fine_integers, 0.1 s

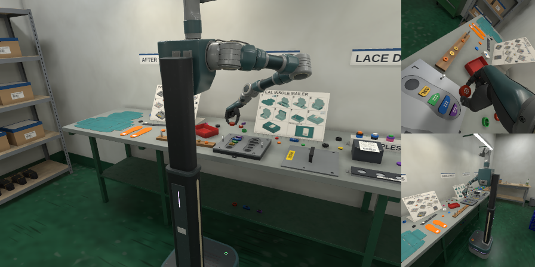R 400 -44 130, 1 0 -100, -5 100 0, 16, tips 15 26 124, 16 69 125, 6 45 63, -10 42 56, -22 41 51. Base. Camera -922 -566 603, 81 46 -35, 48 -88 -4
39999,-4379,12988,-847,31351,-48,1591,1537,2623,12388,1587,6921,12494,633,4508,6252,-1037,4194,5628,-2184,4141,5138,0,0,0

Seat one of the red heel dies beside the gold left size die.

33899,-6044,11996,-4071,31216,-2,74,1645,4099,11977,1754,5397,12111,630,4511,6242,-1013,4175,5642,-2121,4067,5158,9,11,1
